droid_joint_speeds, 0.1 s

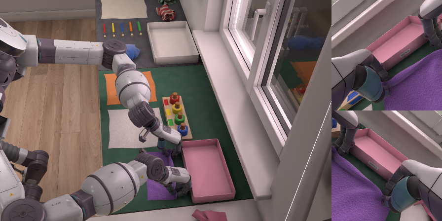R joints 126 62 -100 103 65 -49 39, 817 -312 20, 1 0 -100, 98 22 1, 1, tips 22 48 152, 30 68 154, 6 69 154. L joints 114 18 -85 96 42 -85 79, 803 -123 20, 1 0 -100, -100 0 -1, 0, tips 22 -49 151, 30 -70 154, 6 -68 153. Torso joints 286. Base. Camera 675 -1175 1287, 7 72 -69, 100 -6 4

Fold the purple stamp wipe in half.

[0.00, 0.00, 0.00, 0.00, 0.00, 0.00, 0.00, 1.00, 0.000, 0.000, 0.000, 0.000, 0.000, 0.000, 0.000, 0.000, 0.000, 0.00, 0.00, 0.00, 0.00, 0.00, 0.00, 0.00, 1.00, 0.000, 0.000, 0.000, 0.002, 0.013, -0.009, 0.000, 0.000, 0.000, 0.000, 0.000, 0.000, 0.00]
